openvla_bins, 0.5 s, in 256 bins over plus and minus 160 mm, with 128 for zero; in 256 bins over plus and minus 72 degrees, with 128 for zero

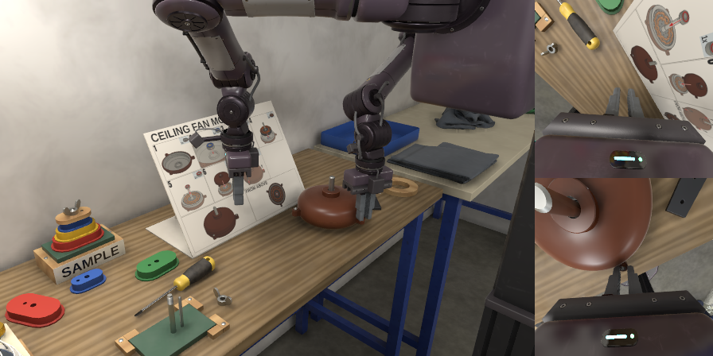R 240 90 1093, -1 91 41, 93 -15 34, 12. L -66 44 992, -1 91 41, -16 -41 90, 13. Base. Camera 577, 1 -91 -41

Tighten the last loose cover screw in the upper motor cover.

130 127 131 128 51 94 1 128 128 128 128 128 128 30 128 128 128
